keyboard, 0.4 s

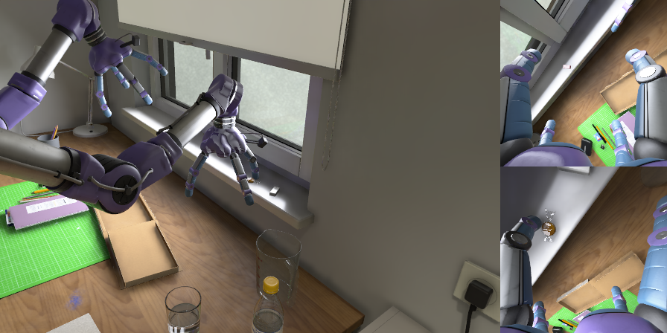R -55 507 987, 0 100 4, -85 2 -52, 195, tips 0 -110 179, 146 0 158, 0 109 179, -146 0 158. L -352 296 1189, 44 85 28, 55 0 -84, 195, tips 0 110 179, 110 0 179, 0 -110 179, -110 0 179. Camera 523, 2 42 91, 100 -4 0

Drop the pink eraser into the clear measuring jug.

R> a5 r17 s3 x22 thumb 0 14 0 middle 0 -14 0 L> a43 w5 i3 q3 l1
